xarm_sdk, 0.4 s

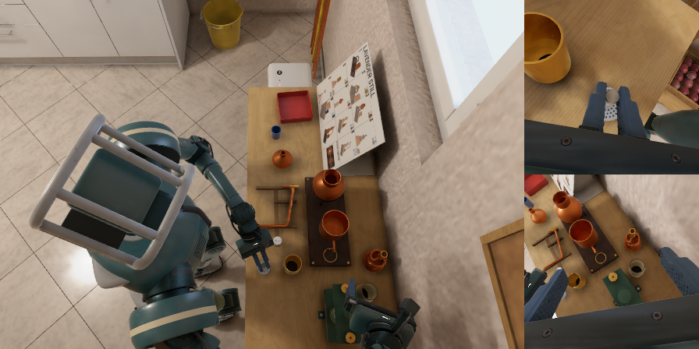R 487 -289 407, 41 53 -74, 78 -62 0, 110. L 280 -96 46, 11 -70 -71, -99 -16 0, 14. Base. Camera 225 -287 1233, 11 39 -91, 96 -29 -1
right.set_servo_cartesian([487.3, -289.0, 407.5, -179.7, -42.2, 51.5])
right.set_gripper_position(850)
left.set_servo_cartesian([280.2, -95.8, 45.6, -179.9, -44.8, -81.1])
left.set_gripper_position(110)
base.move(0.0, 0.0, 0.0)

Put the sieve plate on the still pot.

right.set_servo_cartesian([487.2, -289.0, 407.6, -179.7, -42.2, 51.5])
left.set_servo_cartesian([304.1, -81.1, 100.9, -179.9, -44.8, -75.5])
left.set_gripper_position(9)
